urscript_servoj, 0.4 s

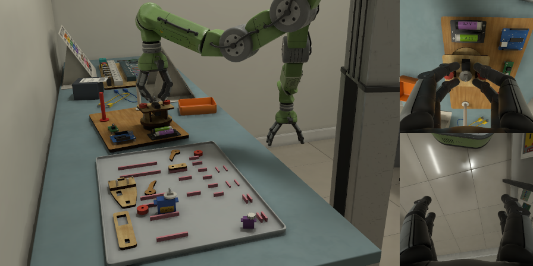R joints 92 -15 28 43 162 66 62, 70 -458 601, 0 0 -100, 99 13 0, 126, tips 18 -74 147, 18 74 147, -18 74 147, -18 -74 147. L joints -23 27 20 62 128 138 -2, 564 -14 944, 1 -1 -100, 89 45 0, 24, tips 18 20 146, 18 -20 146, -18 -21 147, -18 21 147. Torso joints 785. Base. Camera 314 1283 1314, 8 -93 -36, -100 -7 -3
servoj([1.6125, -0.2656, 0.4865, 0.7572, 2.8305, 1.1486, 1.0831]) # right
rq_move(0) # right
set_thumb([0.018, -0.074, 0.147]) # right
set_index([0.018, 0.074, 0.147]) # right
set_middle([-0.018, 0.074, 0.147]) # right
set_ring([-0.018, -0.074, 0.147]) # right
servoj([-0.4085, 0.4637, 0.3565, 1.0749, 2.2285, 2.4114, -0.0425]) # left
rq_move(206) # left
set_thumb([0.018, 0.020, 0.146]) # left
set_index([0.018, -0.020, 0.146]) # left
set_middle([-0.018, -0.021, 0.147]) # left
set_ring([-0.018, 0.021, 0.147]) # left
set_torso([0.785])
set_base([0.000, 0.000, 0.0000])

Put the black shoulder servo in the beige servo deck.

servoj([1.6119, -0.2648, 0.4860, 0.7565, 2.8304, 1.1482, 1.0840]) # right
servoj([-0.3889, 0.4047, 0.4073, 1.1095, 2.1863, 2.4691, -0.1042]) # left
rq_move(203) # left
set_thumb([0.018, 0.021, 0.146]) # left
set_index([0.018, -0.021, 0.146]) # left
set_ring([-0.018, 0.022, 0.147]) # left
set_base([0.000, 0.000, -0.0002])
